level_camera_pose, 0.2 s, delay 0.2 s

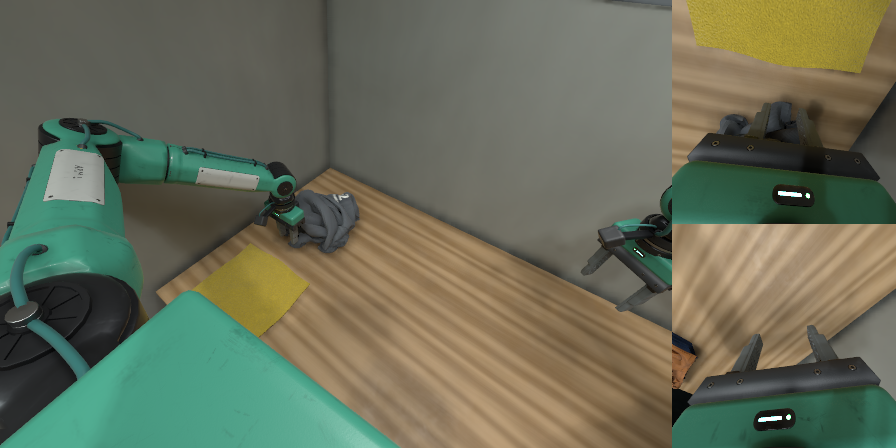R 493 466 292, 1 100 0, -23 0 97, 67. L -143 659 589, 0 100 0, -78 0 62, 39. Base. Head 34 46. Camera 1518, 0 72 70, 100 0 0
R623616323501600500477500597067 L464665397500600500422500562039 B500500500 E500500

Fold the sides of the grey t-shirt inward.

R623617323501600500477500597067 L465666400503600497422504562042
